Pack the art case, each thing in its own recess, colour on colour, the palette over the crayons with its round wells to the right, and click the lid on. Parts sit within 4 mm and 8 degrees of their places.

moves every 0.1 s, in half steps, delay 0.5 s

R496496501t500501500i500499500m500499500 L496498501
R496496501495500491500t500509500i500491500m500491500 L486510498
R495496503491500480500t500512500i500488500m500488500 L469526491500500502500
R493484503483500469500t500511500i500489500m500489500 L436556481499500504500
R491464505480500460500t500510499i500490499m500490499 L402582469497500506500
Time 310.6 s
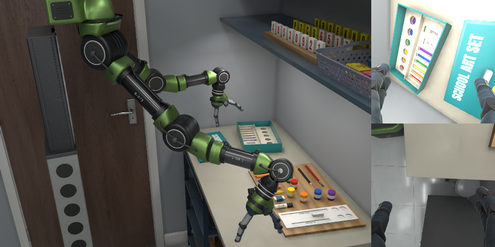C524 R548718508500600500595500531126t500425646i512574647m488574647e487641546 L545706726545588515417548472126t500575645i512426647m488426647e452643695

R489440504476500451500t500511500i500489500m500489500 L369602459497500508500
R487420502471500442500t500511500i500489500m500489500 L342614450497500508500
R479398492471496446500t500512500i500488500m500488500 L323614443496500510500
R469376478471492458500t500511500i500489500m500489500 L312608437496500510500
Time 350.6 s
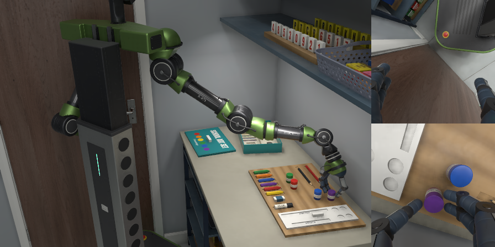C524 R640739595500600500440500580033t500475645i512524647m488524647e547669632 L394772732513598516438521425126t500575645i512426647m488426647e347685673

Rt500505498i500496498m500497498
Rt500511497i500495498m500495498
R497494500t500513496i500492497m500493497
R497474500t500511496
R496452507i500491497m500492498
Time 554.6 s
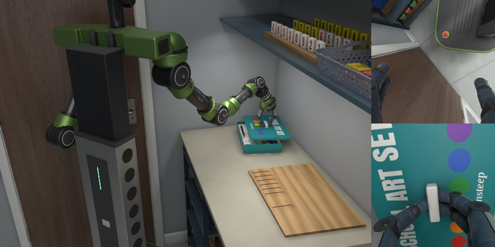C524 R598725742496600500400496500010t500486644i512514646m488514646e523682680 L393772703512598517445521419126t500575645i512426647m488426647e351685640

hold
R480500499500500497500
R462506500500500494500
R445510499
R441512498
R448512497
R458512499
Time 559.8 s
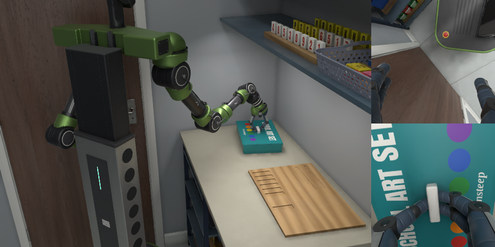C524 R587733742498600500400498500010t500487644i512513646m488514646e515689677 L393772703512598517445521419126t500575645i512426647m488426647e351685640

hold
hold
R500492500
hold
hold
hold
hold
hold
R499496499500500500500
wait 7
R499498499t500518491i500484493m500484493
Rt500506498i500495499m500495499
Rt500499500i500501500m500501500
Rt500498500i500502500m500502500
Rt500497500i500503500m500503500
Rt500496500i500505500m500505500
Rt500493501i500507500m500507500
hold
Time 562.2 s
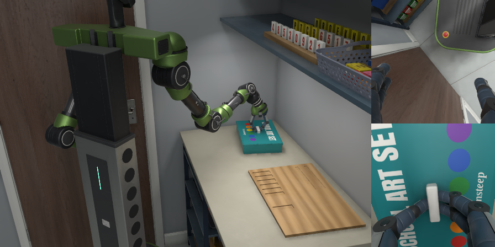C524 R587733742498600500400498500011t500486644i512514647m488514647e515689676 L393772703512598517445521419126t500575645i512426647m488426647e351685640

Rt500495501
Rt500496501
R499494499
R499476499501500499500t500496500
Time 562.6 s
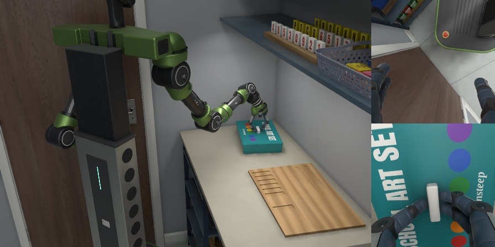C524 R587733742498600500400498500019t500482645i512518647m488518647e515689677 L393772703512598517445521419126t500575645i512426647m488426647e351685640

R499448499
R497412497501504499500t500499500
R489382491499508499500t500501500
R473364474499514499500
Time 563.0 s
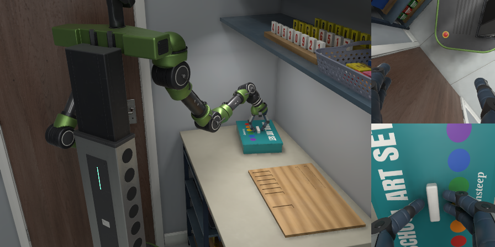C524 R587733742498600500400498500029t500478645i512523647m488523647e515689677 L393772703512598517445521419126t500575645i512426647m488426647e351685640

R454368453500520500500
R433402431500524500500t500501500
R421440418499522501500
R425474422499518501500
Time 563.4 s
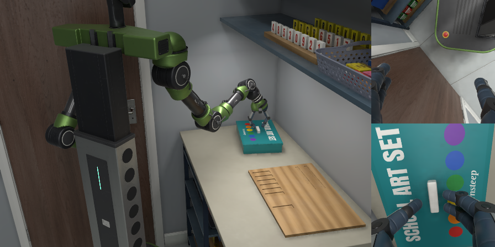C524 R587725742499600500400499501032t500474645i512523647m488523647e515688677 L393772703512598517445521419126t500575645i512426647m488426647e351685640

R440490438499514501500
R462498462
hold
hold
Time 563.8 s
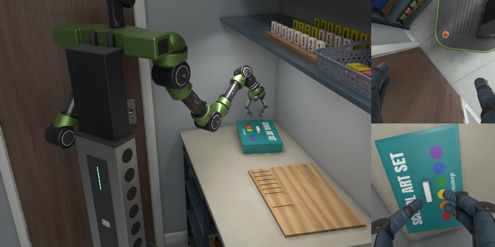C524 R580707735500600500401500510031t500476645i512523647m488523647e515688677 L393772703512598517445521419126t500575645i512426647m488426647e351685640

hold
hold
hold
hold
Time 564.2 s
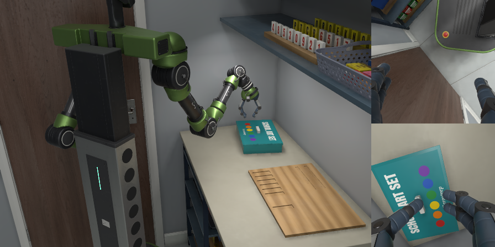C524 R572705726500600500402500517030t500476645i512523647m488523647e509694672 L393772703512598517445521419126t500575645i512426647m488426647e351685640

hold
hold
hold
hold
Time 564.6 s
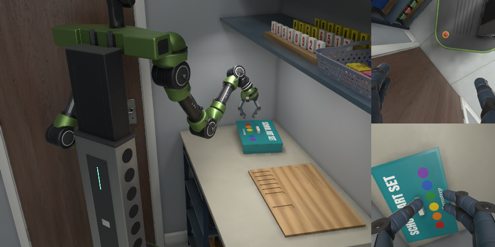C524 R571705726499600500402499518030t500476645i512523647m488523647e509694672 L393772703512598517445521419126t500575645i512426647m488426647e351685640

hold
hold
hold
hold
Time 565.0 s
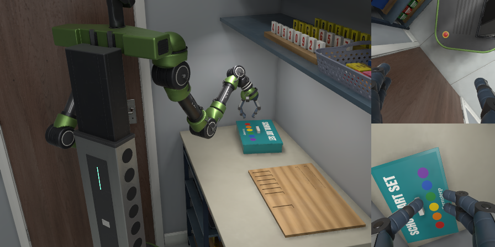C524 R571705726499600500402499518030t500476645i512523647m488523647e509694672 L393772703512598517445521419126t500575645i512426647m488426647e351685640

R499498499
done
